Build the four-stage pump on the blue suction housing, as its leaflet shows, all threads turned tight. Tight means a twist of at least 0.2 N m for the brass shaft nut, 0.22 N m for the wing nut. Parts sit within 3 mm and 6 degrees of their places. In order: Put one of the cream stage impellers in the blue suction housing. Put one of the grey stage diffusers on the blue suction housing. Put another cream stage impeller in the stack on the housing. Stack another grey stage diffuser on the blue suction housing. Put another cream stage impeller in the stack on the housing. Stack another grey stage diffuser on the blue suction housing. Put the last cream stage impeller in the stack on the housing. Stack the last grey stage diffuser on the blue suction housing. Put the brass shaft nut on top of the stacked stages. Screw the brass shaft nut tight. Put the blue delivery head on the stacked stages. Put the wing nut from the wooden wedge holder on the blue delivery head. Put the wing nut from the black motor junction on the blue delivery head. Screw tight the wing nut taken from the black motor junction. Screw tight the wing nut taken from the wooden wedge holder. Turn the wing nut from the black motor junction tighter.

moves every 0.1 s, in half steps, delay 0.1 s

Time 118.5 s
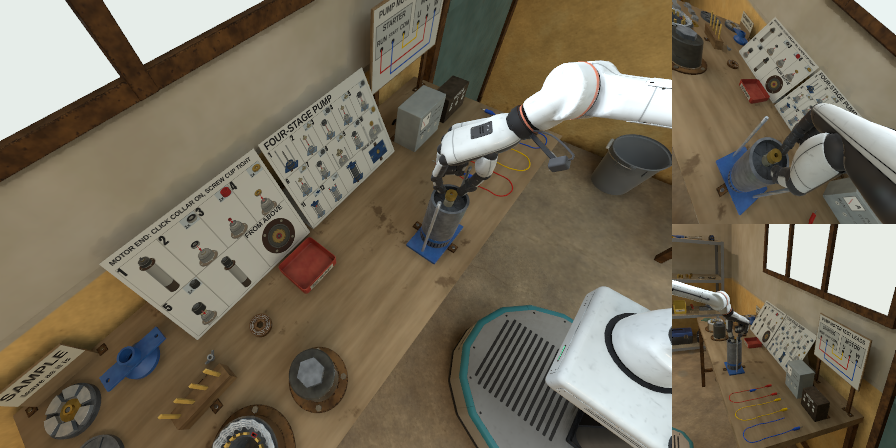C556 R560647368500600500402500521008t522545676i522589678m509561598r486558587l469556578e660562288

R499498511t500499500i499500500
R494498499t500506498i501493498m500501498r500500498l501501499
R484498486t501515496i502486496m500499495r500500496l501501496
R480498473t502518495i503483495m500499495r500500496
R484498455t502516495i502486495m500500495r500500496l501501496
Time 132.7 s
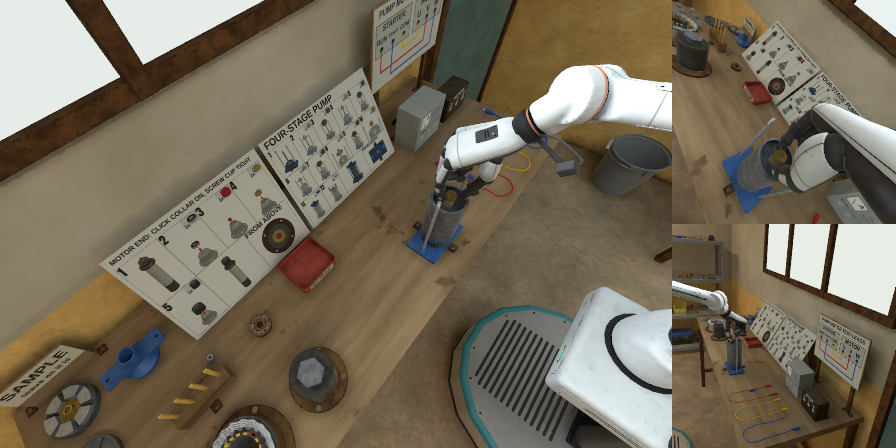C556 R561647365499600499402499521008t521548676i530594680m501560604r483557594l469555585e662562286

R481500511t500499500i498491497
R475500482i500497499
R477498459i501499500
R487498448i501500501
R500498447t506504500
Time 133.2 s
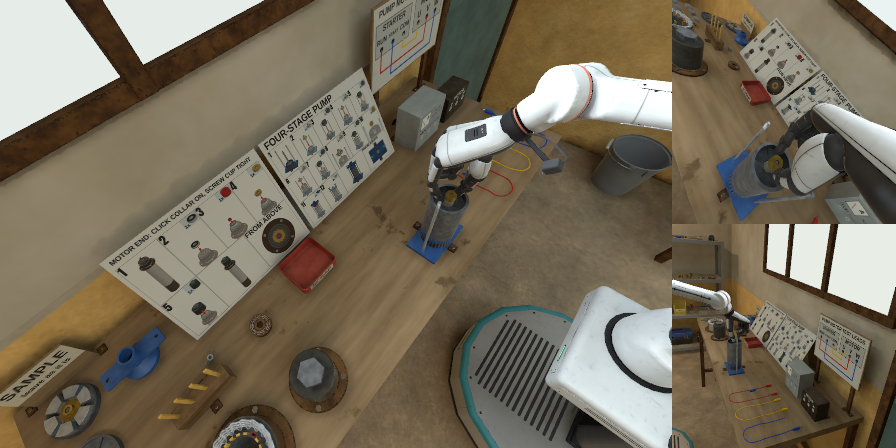C556 R557647365501600500402501521013t514540677i531587678m501560604r483557594l469555585e659563289

R512498461t508509499
R524498487t504507499i499500500
R528502511t501502500i498501500
R524502538t499499500
R516500552t499496501i500499500
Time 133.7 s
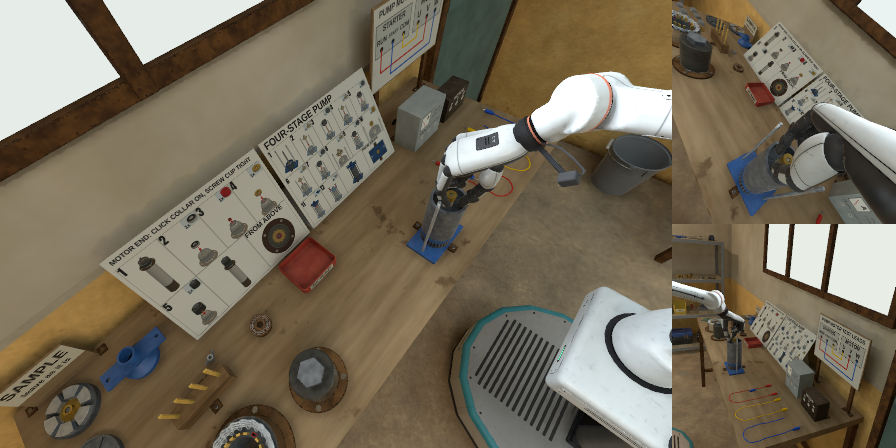C556 R561647360500600500402500521003t523549676i531587678m501560604r483557594l469555585e664562283

R501500554i499498499
R491502542t499499500i498491498m499501501
R481500513i497490498
R475498484i498495499
R477498459i499498499m500501501
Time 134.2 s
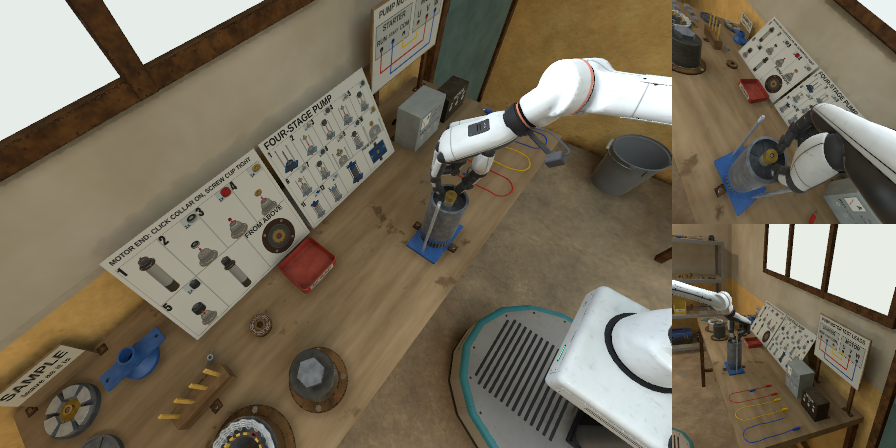C556 R559647368500600499402500521007t521546677i531588679m500560604r483557594l469555585e658563290

R488498446i500499500
R501498445t507505500i500499500
R512496459t509509499
R523500489t504507499i499500500
R527502513t500501499i498500500
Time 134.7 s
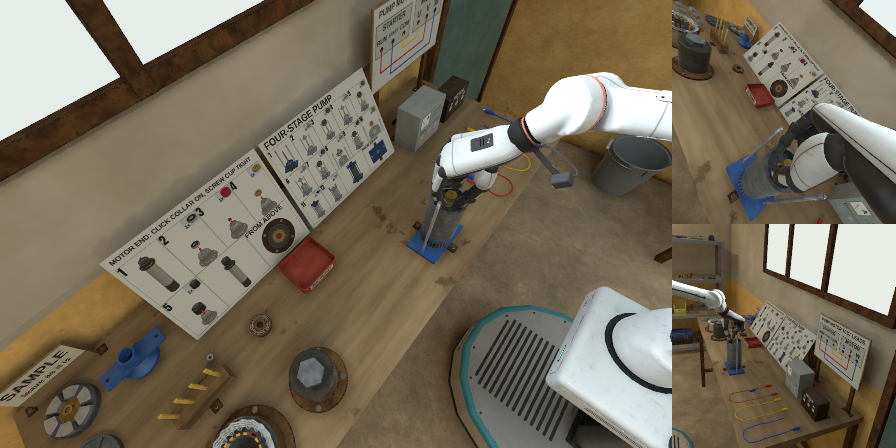C556 R559647358500600501402500521006t522547677i531587678m500560604r483557594l469555585e663562284

R524502538t499499500
R516500552t498497501i499499500
R502500552i499496499
R492500540i498491498
R481498511i497490498
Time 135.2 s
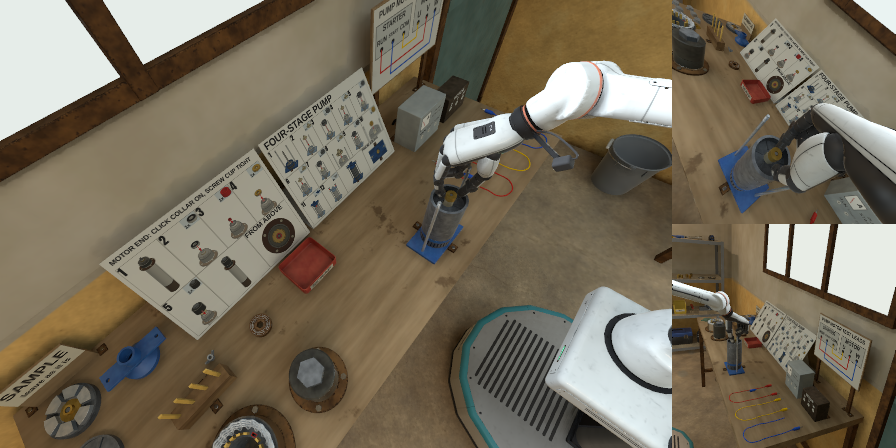C556 R561647368500600499402500521007t522548677i531591679m501561604r483557594l469555585e660562287

R475498484t499498500i499495499
R477498459i500498500
R487498448
R501498445t507505499
R512498459t508510498
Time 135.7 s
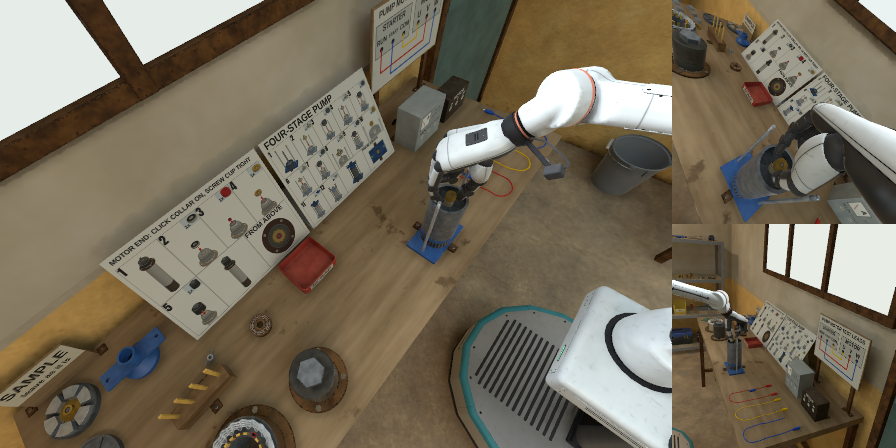C556 R557647362501600500402501521014t517539678i531587679m500560604r483557594l469555585e660562287

R524500487t504507499i499500500
R526502506t500501500i498500500
R517500510
R508500506t498496501i499499499
Rt499495501i501499499
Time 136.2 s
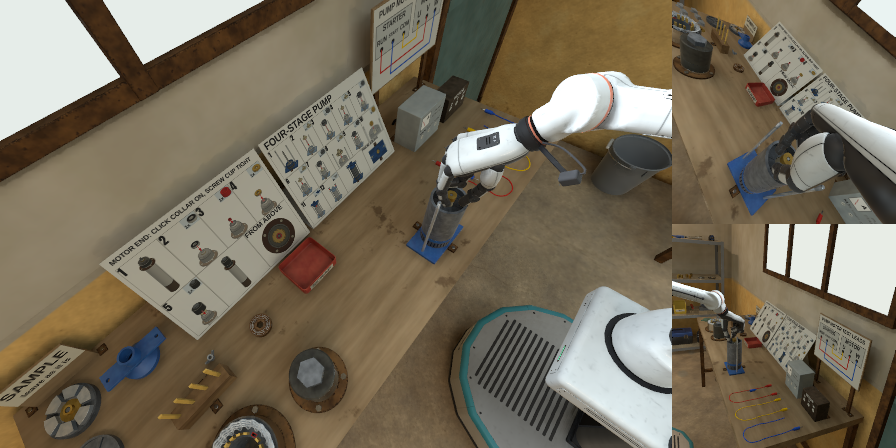C556 R561647360500600500402500521003t522550676i530588679m501561604r483557594l469555585e664562283

hold
R505500504t499494501
R508500526
R509500546t499494502
R502500552t500495501i498499500
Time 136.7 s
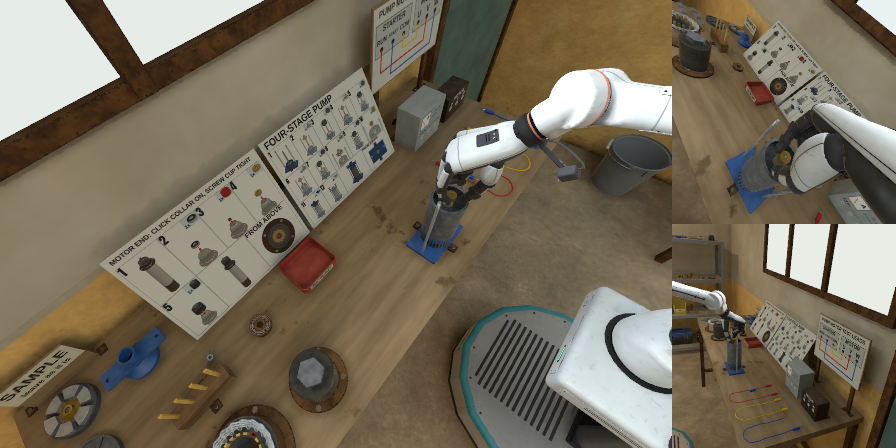C556 R562647363500600499402500521009t521546676i533591679m501561605r483557594l469555585e663562284

R492500540t501500500i495492499
R481500513t499500500i495490499
R474498485t498500500i498494499
R479498459t499501500i500496499m500501501
R490498447m500501501
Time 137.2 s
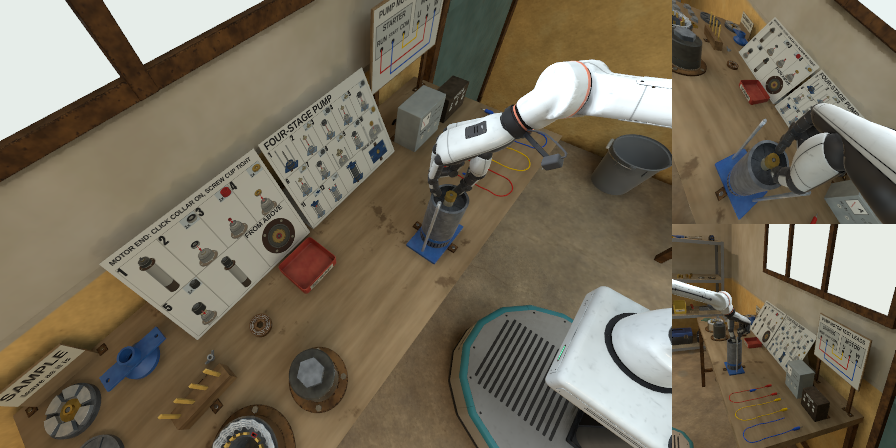C556 R557647367500600500402501521010t518543677i530589679m500560603r483557594l469555585e658563290

R500498447t506506499
R510496460t508509499
R523498489t504507499i499500500
R529502514t500501500i498500500
R524502538t499499500
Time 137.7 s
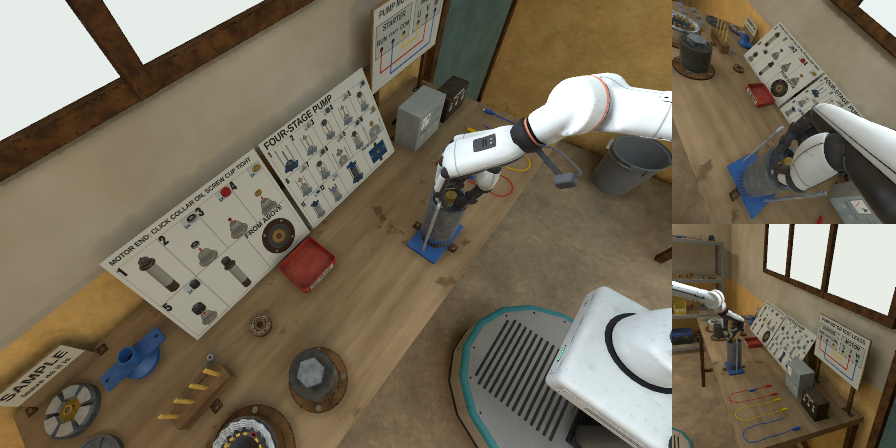C556 R560647359500600500402500521004t523549676i531587678m500560603r483557594l469555585e664562284

R516500552t498497500i500499500m500501501
R502500552t499498500i499497499
R492500540i498491498m499501501
R480498510i497490497
R475498484i499495499
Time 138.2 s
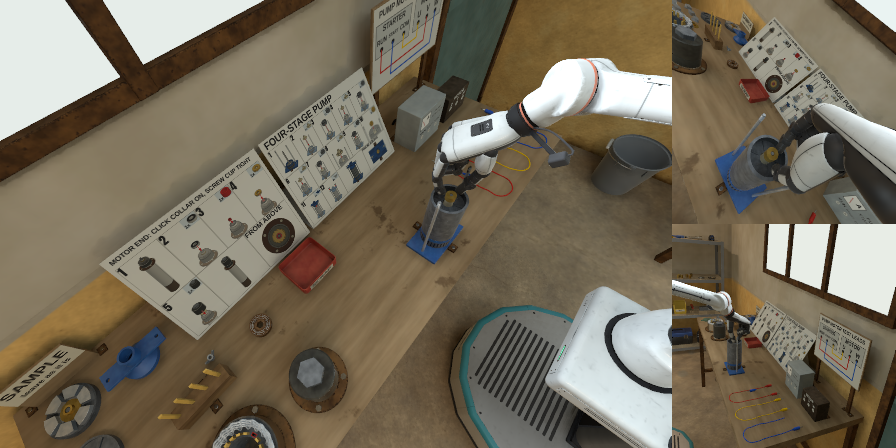C556 R560647369500600499402500521006t522547676i531589679m500560603r483557594l469555585e659563289

R477498459i500498500
R488498446m500501501
R501498445t507505500
R512498461t508510499
R523500489i499500500
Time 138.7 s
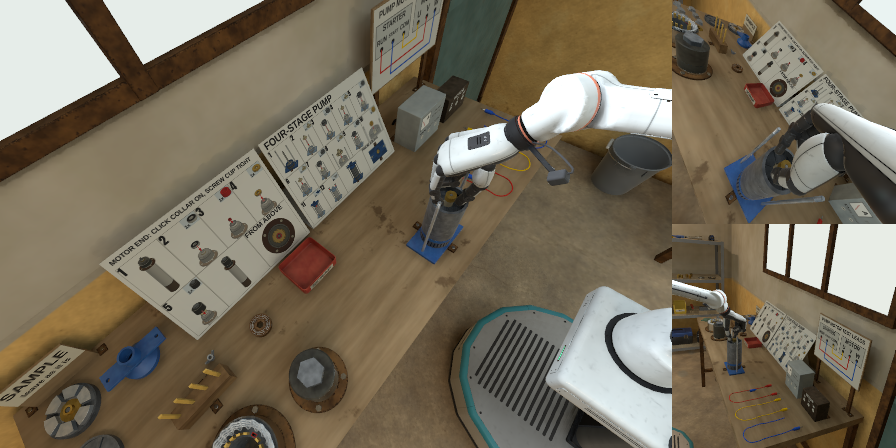C556 R558647359500600500402500521007t521545677i531586678m500560603r483557594l469555585e662562286

R529502514t500501500i498500500
R524500538
R516500552t499497501i500499500
R502500552t499498500i499496499m500501501
R494498541i498491498m499501501
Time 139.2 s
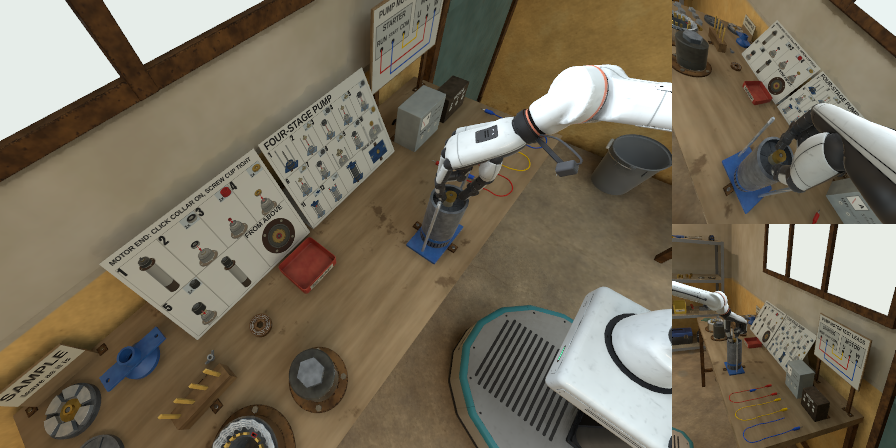C556 R562647366499600499402500521009t522547677i532595680m501561604r483557594l469555585e662562286

R495490520i497490498
R498482504i499495499
R501474494i500497499
R501470489i500498499m500501501
R499470484
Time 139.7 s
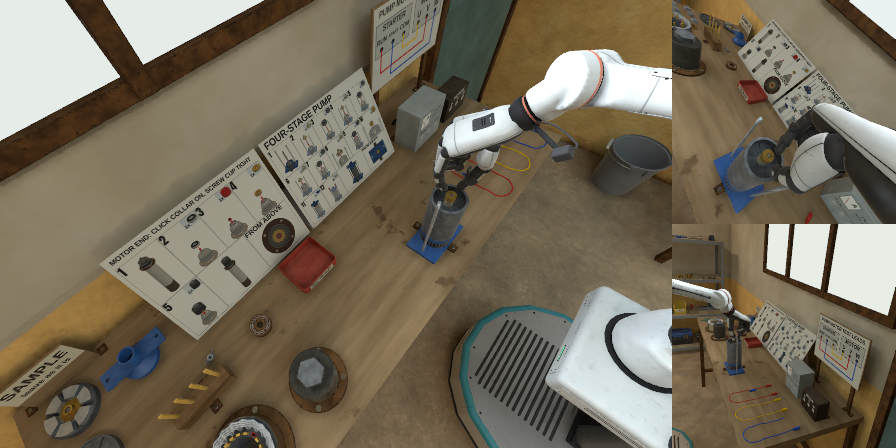C556 R561643369500600500402500521006t521546677i531588678m500560603r483557594l469555585e659563289

R496474480m500501501
R497486488
hold
hold
hold
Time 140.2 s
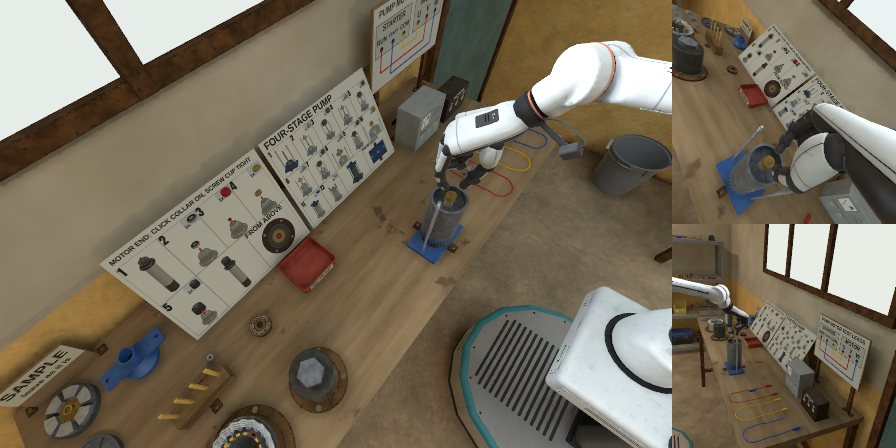C556 R560639366500600500402500521007t521546677i531588678m500560603r483557594l469555585e661562287

R503498499
Ri501499500m499501501r499500500
Rt500497501i501503501m499501503
Rt499481503i503518504m499502518
Rt500463503i506538504m500519549l501500500
Rt500449499i508544500m501563568
Rt501460497i506534496m501584553
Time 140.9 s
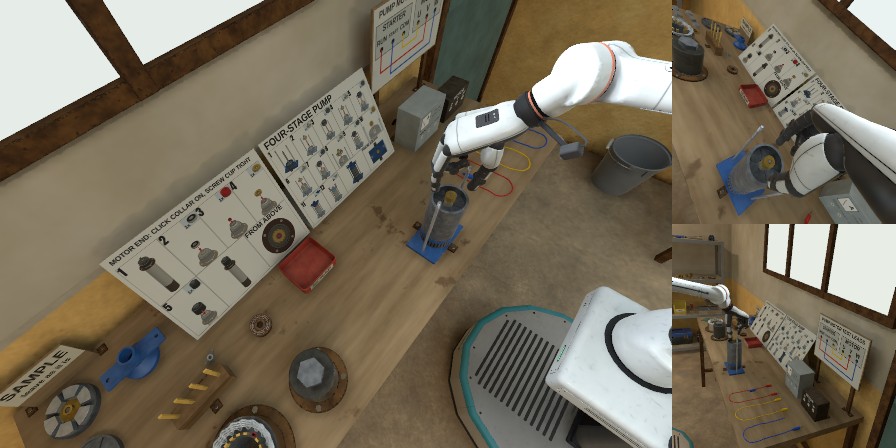C556 R560639366500600500402500521051t521520680i537617683m507568640r483557594l469555585e661562287

Rt500473495i501524494m496559523
Rt500489497i498513496m502530502
Ri497507498m502512500
Ri497502500m504509500
Rm504504500
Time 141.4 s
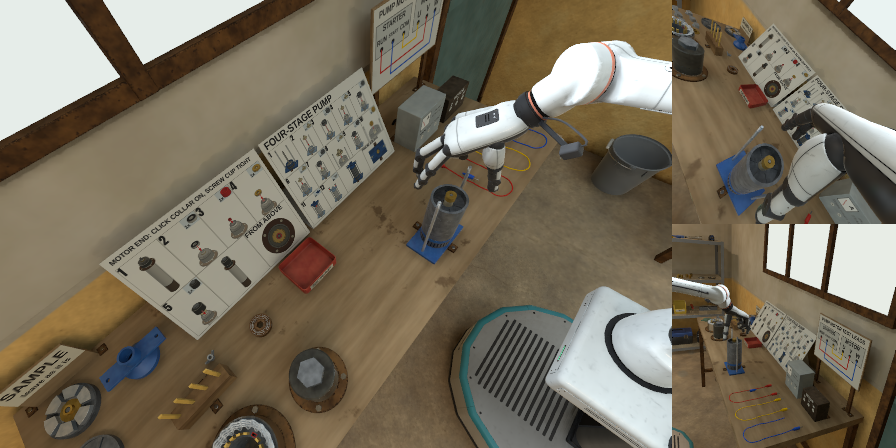C556 R560639366500600500402500521136t521485675i538649677m503647678r483557594l468555585e661562287

Ri498499500m503501500
Rt500509502i498497501m502496500r501500500
R501500498500498500500t500515501i499493500m501490500
R501500498500496500500t500515501i499491500m501488500
R501500498500496500500t500511500i499491499m501488500
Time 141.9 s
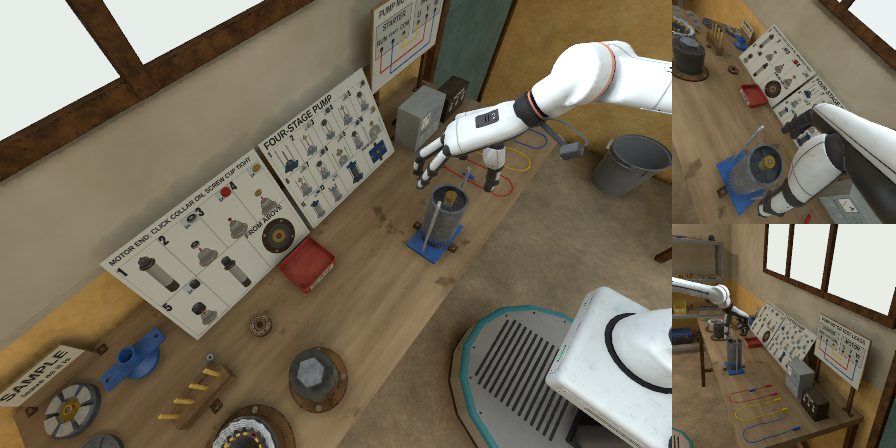C556 R560639366500600500402500520124t521496677i535640679m507642678r484557594l469555585e661562287

R503498499500496500500t500510500i499490499m501488500
R503500499500496500500t500512500i500490500m501488500
R503500499500496500500t500512500i500488500m500488500
R501500498500496500500t500511500i500487500m500488500
R501500498500494500500t500509500i499489500m500488500
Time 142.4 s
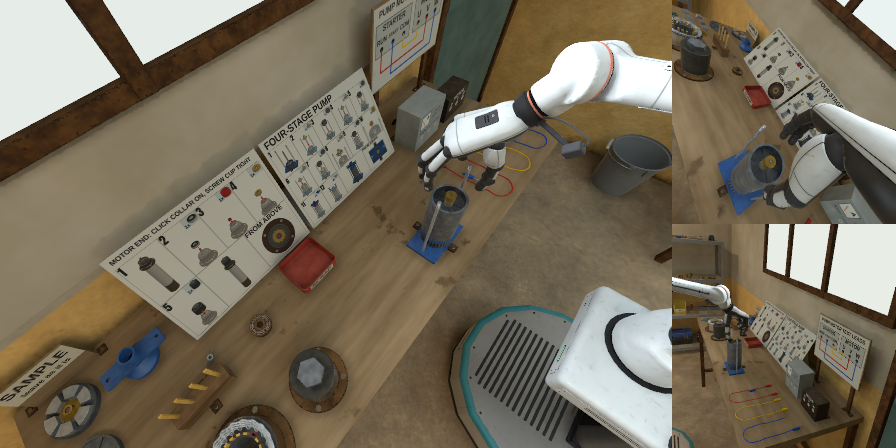C556 R560639366500600500401500516088t521514677i534623678m508623678r484557594l469555585e660562287

R503500499500494500500t500509500i500488500m500488500
R503500499500494500500t500509500i500488500m500488500
R501500498500492500500t500509500i500488500m500488500
R501500498500492500500t500509500i500488500m501488500
R501500498500492500500t500509500i500488500m501488500
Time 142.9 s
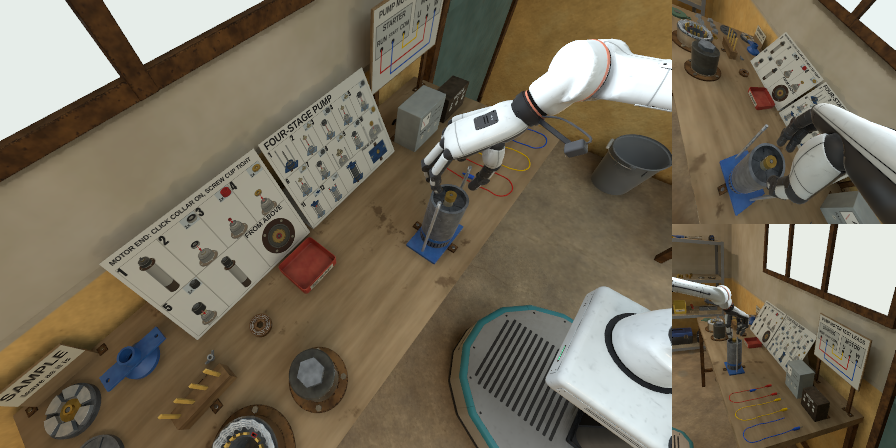C556 R560640365500600500400500510055t521528677i534604678m508604678r484557594l469555585e659563288

R502500496500492500500t500510500i500489500m500489500
R501500498500492500500t500510500i500494500m500495500
R501500498500494500500t500502499
R502500496498492499500t501510497i499494498m500494498r500501497l501500498
R502500496498492499500t500502500i500499500m500499500r500500499l501500500
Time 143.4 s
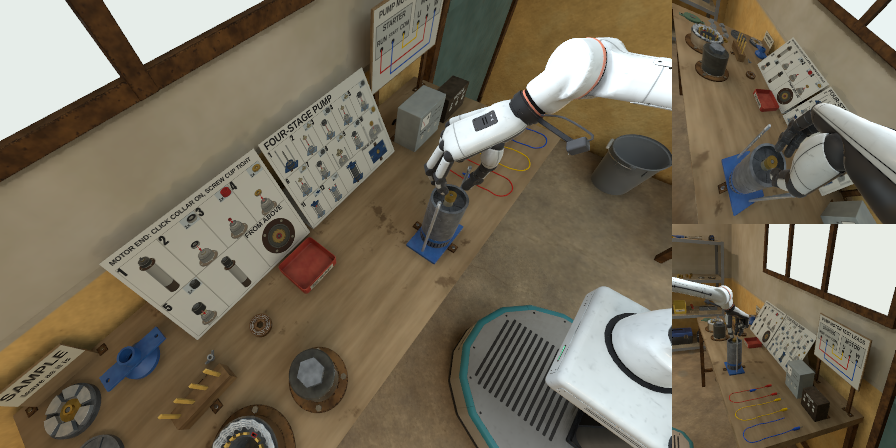C556 R560640365500600500400500503032t521539676i534592678m509593678r484557594l469555585e658563290

R503500499500492500500t500507499i499497499m500497499r500500498l501500499
R503500499500492500500t501511498i499495499m500496499r500501496l501501497
R501500498500492500500t500498501i500502501m500501501r499500501l501500501
R502500496499492502500i501504501m500503501
R502500496499492502500t499492502i501505501m500504501l501500502
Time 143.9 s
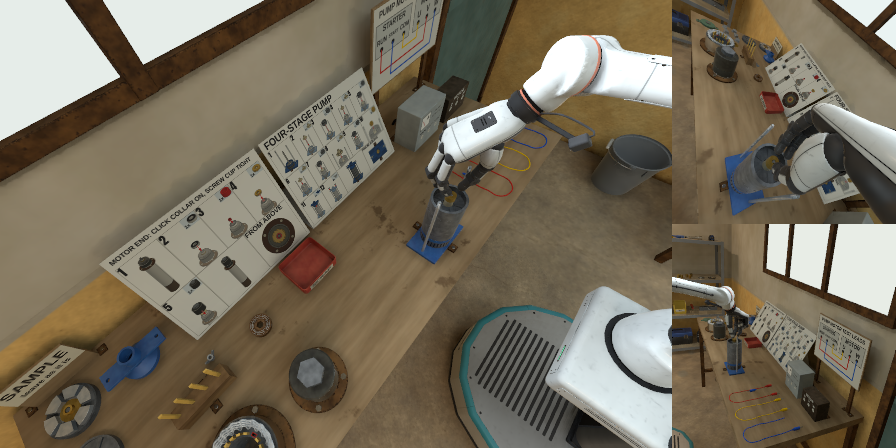C556 R560640364500600500400500495020t522547675i533588678m509589677r484557592l469556583e657563291

R503500499500494500500l501500501
R501500498500494500500
R501502498500492500500
R501502498500494500500
R503502499500494500500
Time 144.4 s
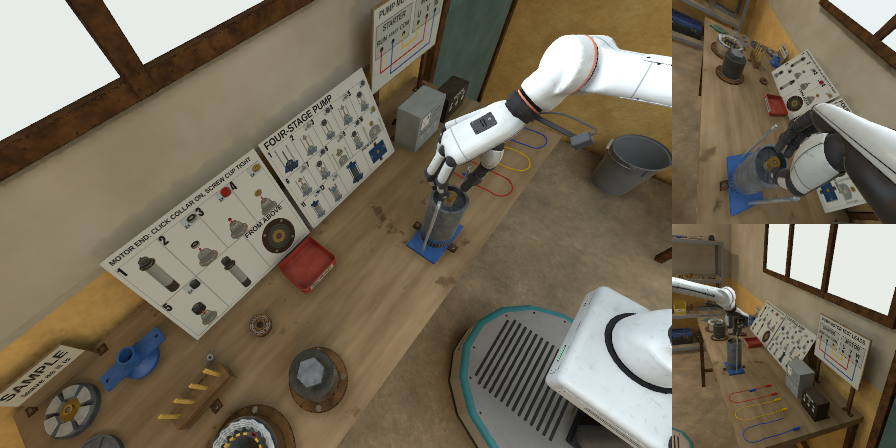C556 R560641364500600500401500488028t521542677i534591678m509591678r483557594l469555585e656563293

R503502499498494499500
R503504499
R501504498500496500500
R501504498
R502504501500496500500
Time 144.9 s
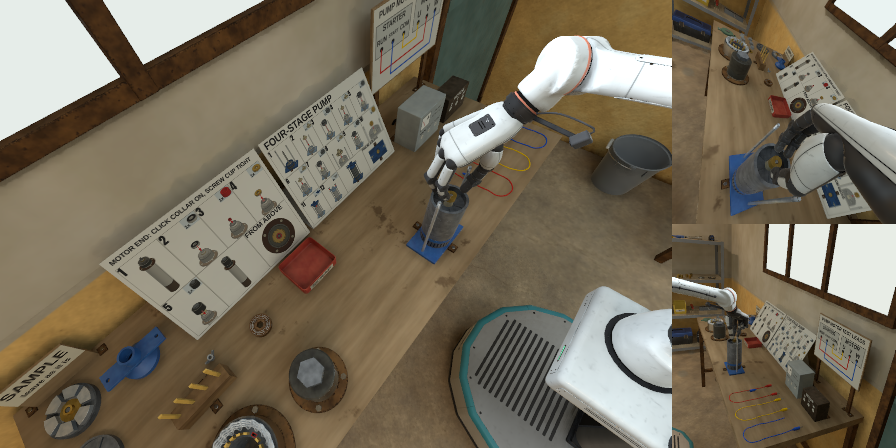C556 R560642364500600500401500483028t521542677i534591678m509591678r483557594l469555585e655563294

R502504501500496500500
R503504499500496500500
R501502498500496500500
hold
hold
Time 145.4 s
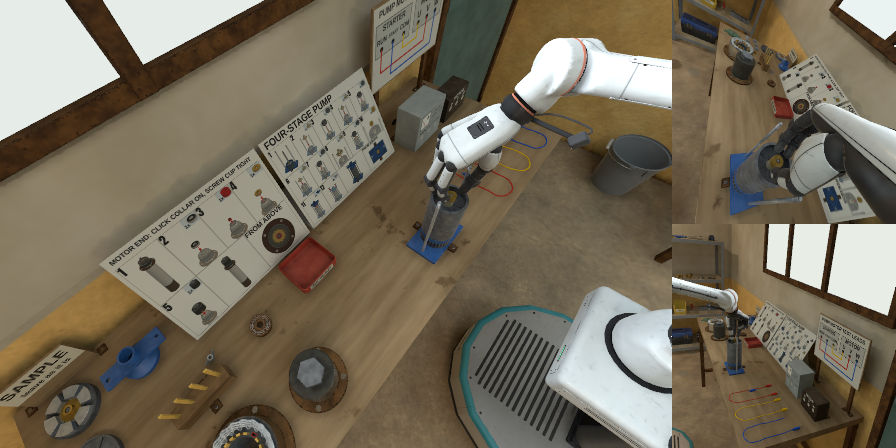C556 R560643364500600500402500480028t521542677i534591678m509591678r483557594l469555585e654564295

R503498499
hold
R503500499
R501508498
R502514496
R502516496
R503512499t500505500i500496500m500496500r501500500
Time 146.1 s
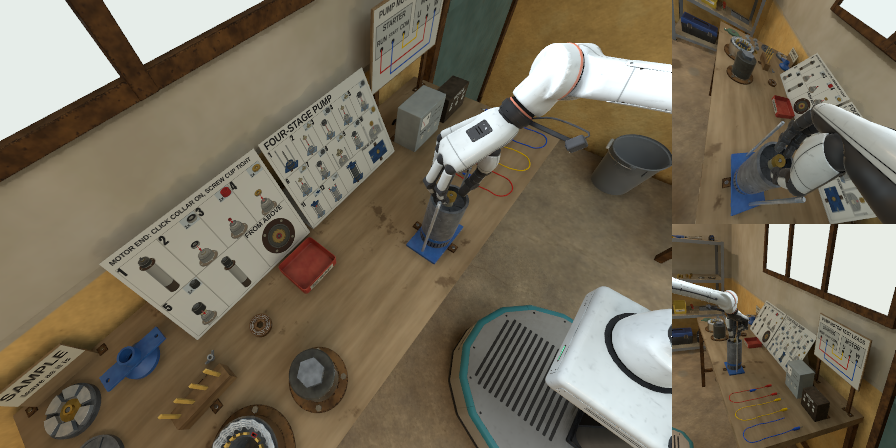C556 R560646363500600500402500480028t521542677i534591678m509591678r483557594l469555585e654564295

Ri500495500m500495500
R502502501t500505500i500495500m500495500
Rt500504500i500495500m500500499
Rt500499500i500495500m500501500
Rt500502499i499498499m500498499
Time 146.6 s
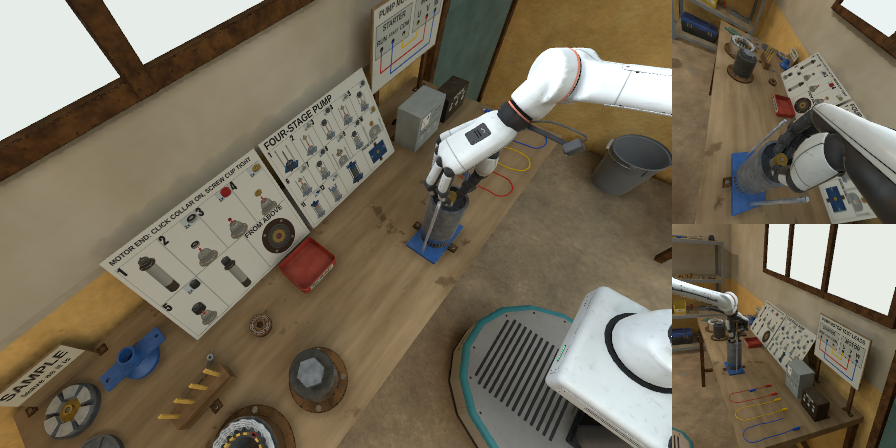C556 R560647363500600500402500480019t522547677i534585678m509588678r484557594l469555585e654564295

Rt501514496i498494498m499491498r500501497l501500497
Rt501519495i498492497m499490497r501500496l502501496
Rt501518494i499491497r501500496
Rt502521493i498490497m500490496r501500496l501501496
Rt502522492i498489496m500489495r500500496
Rr500501496l500501497
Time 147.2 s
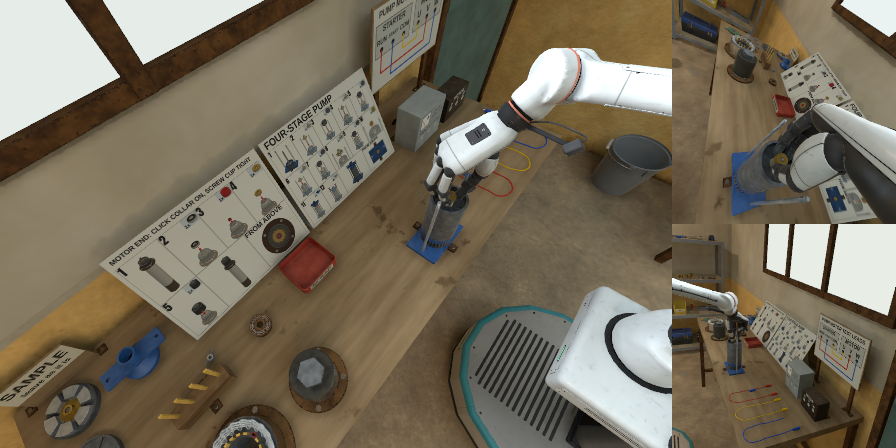C556 R560647363500600500402500480015t522549676i534584678m508587678r486557590l470556580e654564295

Rr500501496l500501497
R503498499500504500500r500501496l500501497
R503498499500518500500
R503496499501530503500r500501496l500501497
R503496499501534503500t502523492i498489496m499487495l500501497
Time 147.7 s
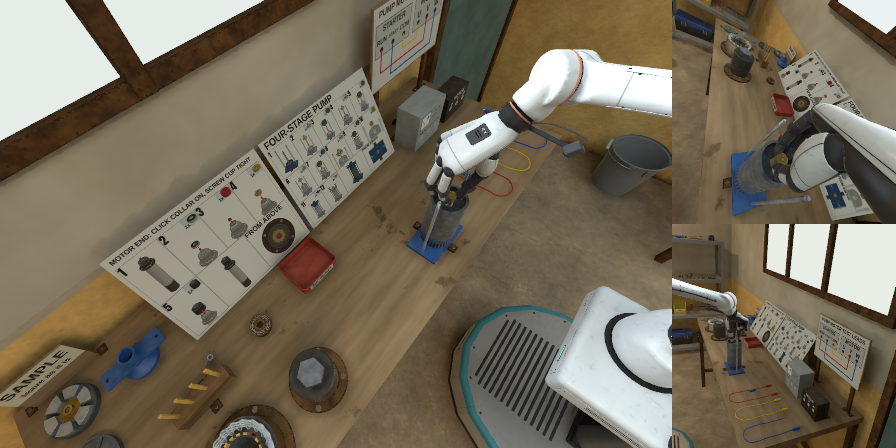C556 R560647363500600500401500485015t522549676i534584678m509587678r486558584l469558575e655563294

R501496498500534500500t502527490i498487495m499486494r500501497
R501496498500532500500t503530489i497486495m499484493r499502498
R501496498502532501500t504531488i497485495m500483493
R500496500502532501500
R500496500502534501500t506531488r500501499
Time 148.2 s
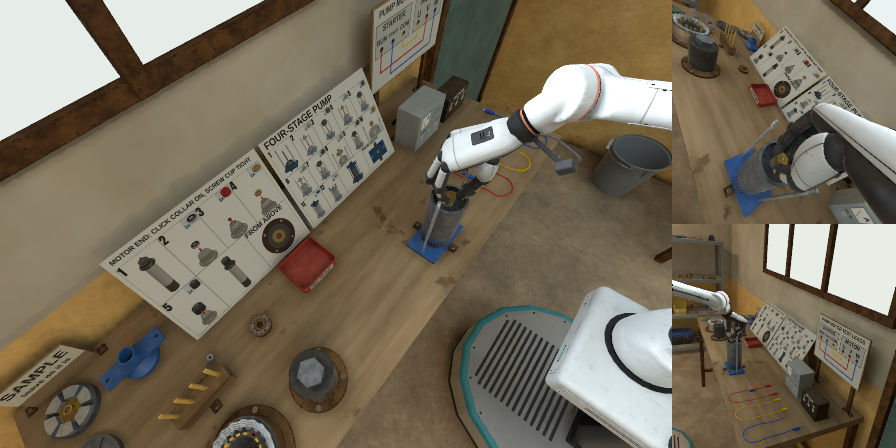C556 R560647363500600499401500517013t519550676i534583677m508587678r485560580l469559572e661562287

R503496499502534501500
R503496499502534501500
R500496500500532500500
R500496500500532500500t508530488i496486494m499483492
R501496498500534500500
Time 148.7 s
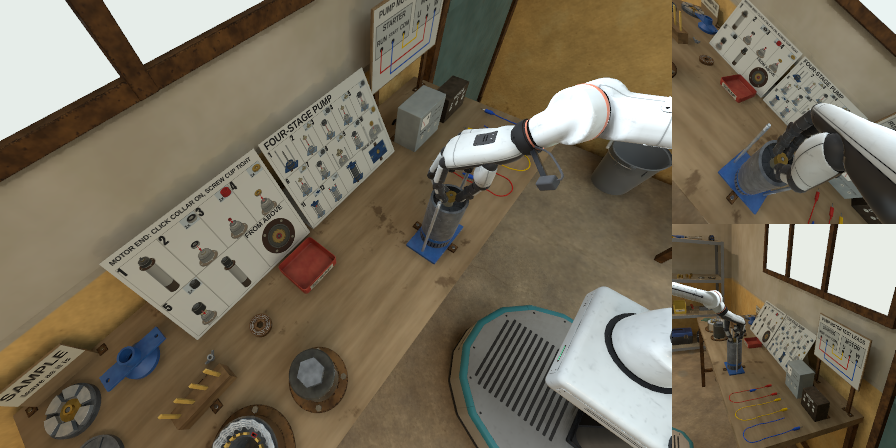C556 R560648363500600499412500547013t518550676i534582678m509587678r486561579l469559572e665562282

R501496498500534500500
R501494498500534500500
R501494498500532500500t509531488
R501494498500532500500
R501494498500534500500
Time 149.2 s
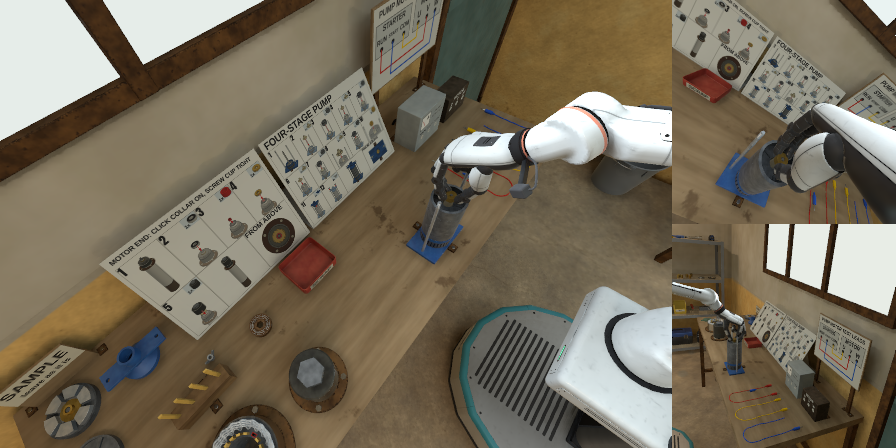C556 R560648363500600499430500572013t519551676i534583677m509587678r486561579l469559572e667562281

R501494498500534500500
R501494498500534500500
R501496498500534500500t510530488m498482492
R503494499500534500500
R503494499500534500500
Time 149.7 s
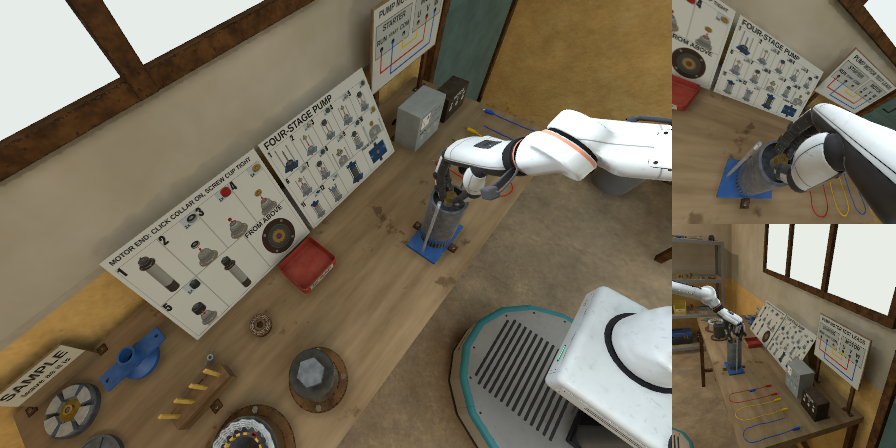C556 R559648363499600500456500590013t518551676i534583677m509587678r486561579l469559572e666562282

R502494501500534500500
R502494501498534499500
R503496499499534497500
R503496499499534497500t511530488i497485494
R503496499498530499500
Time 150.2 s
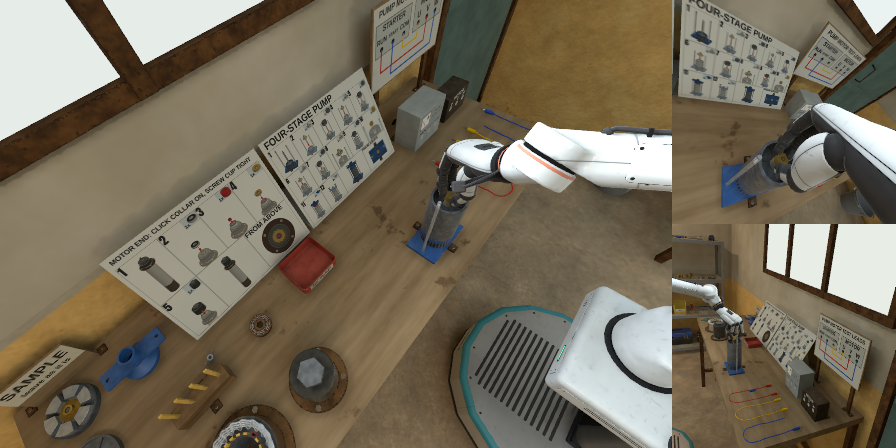C556 R559647363499600500486500599012t519551675i534583677m507587678r486561579l469559572e661562285

R504496500500516500500
hold
hold
R503498499500500500500
hold
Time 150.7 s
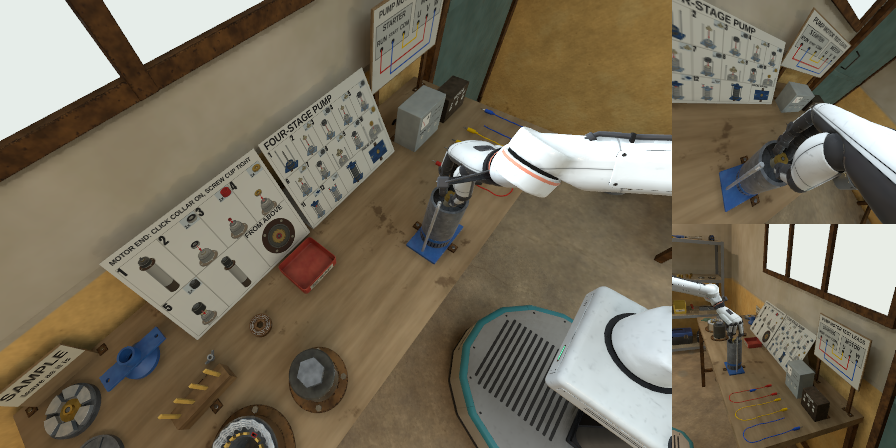C556 R559647363500600501499499600012t519551675i535582677m507587678r486561579l469559572e657563286

hold
Rt512529488i496485494m501482491
Rt512528489
R504496500500496500500t506514496i498493498m500491497
R504496500498488499500t499500500i500499500m499500500
R504494500498482499500t499499500i500501500m499501500
R503494499500478500500t499499500i500501500m499502500
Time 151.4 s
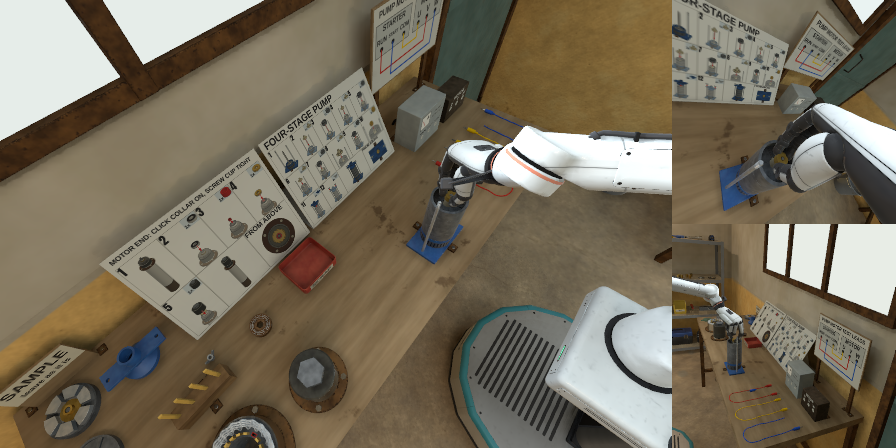C556 R559647363500600500494500600014t520551676i535584678m508587678r486561579l469559572e658562286

R503492499502482501500t500499499i499502499
R504490500500490500500t500497499i500502499m500503499
R503486499t501493500i499505499m501504499r500499502l500499502
R503480499t502494501i499505500m501503500r500497509l501497508
R503474499i499504501m501500501r500498507l501498506
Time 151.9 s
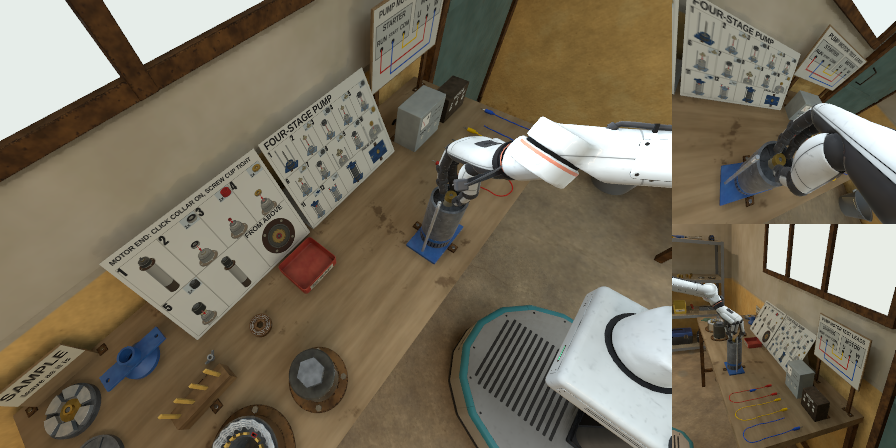C556 R560645363500600500481500598022t519546675i535588677m507591678r486560580l469559573e662562284

R502472501r500499504
R500476500i500500501r500498505l501498504
R503482499i500499500m501499499
R502488501r500498504l501499504
R502494501r500500503
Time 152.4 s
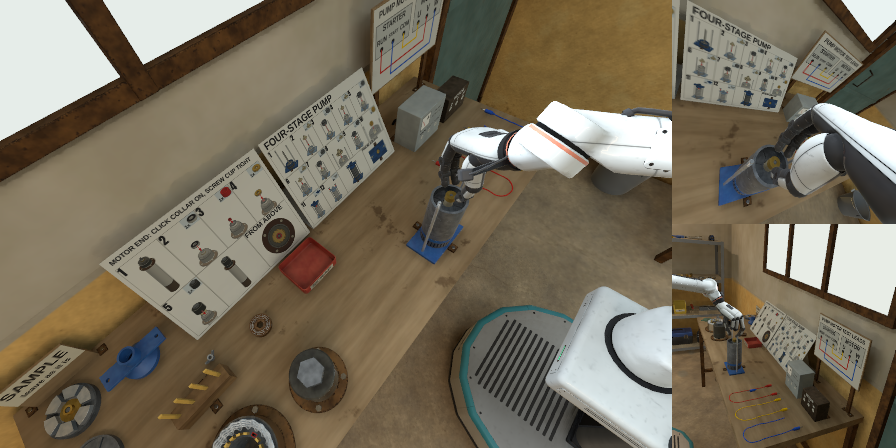C556 R560639362500600500481500598028t521542676i534591678m509591678r486556590l470554582e662562284

Rr500501502l501501502
Rr500501502l500501502
Rt501498500i500501500m500502500
R500486500t501493500i500507500m500507500
R496466500t500487500i500512500m500512500
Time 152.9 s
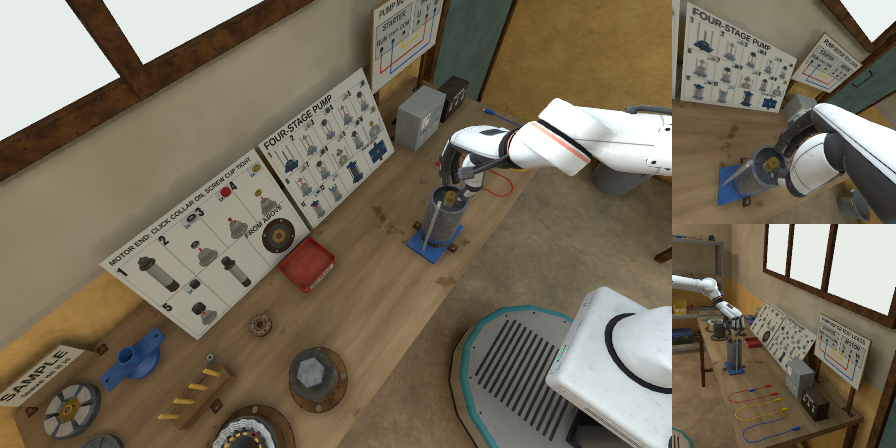C556 R560639363500600500481500598028t521542676i534591678m509591677r486557594l470555585e662562284

R492444498t500487500i500513500m500513500
R489428499i500509500
R489430499
R492444498
R496468498
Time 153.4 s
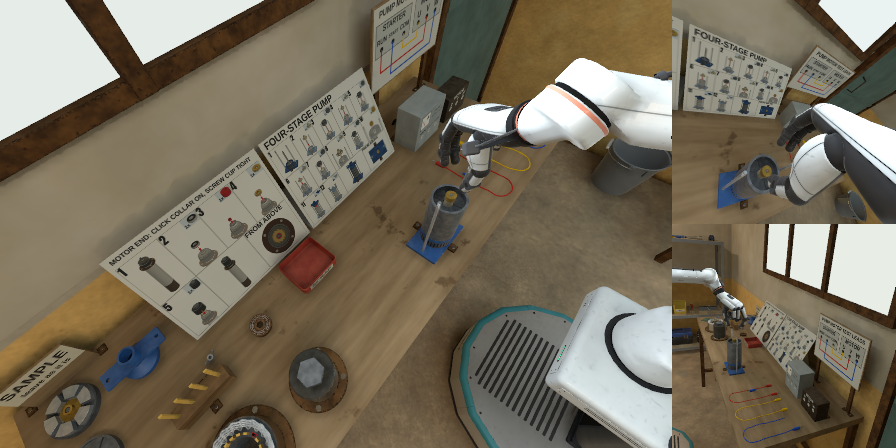C556 R557624362500600500481500598057t521528676i534606678m509606677r486557594l469556585e661562285

R500486500
hold
hold
hold
Rt500494502i499507502m499492497
Rt500481503i495522503m498475481
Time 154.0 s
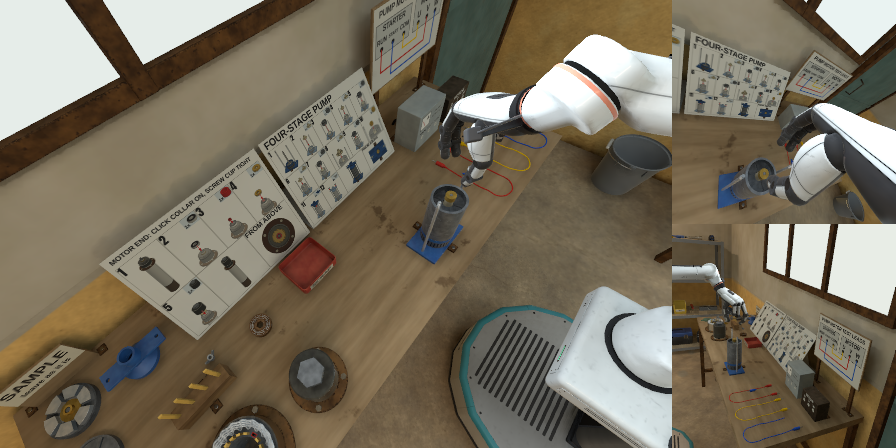C556 R556620362500600500481500598058t521527676i534606678m509606677r486557594l469556585e660562285

Rt500468501i492529501m498459455
Rt500466498i492531497m500465443
Rt500476496i492521495m501483452
Rm501497479
Rm501499492
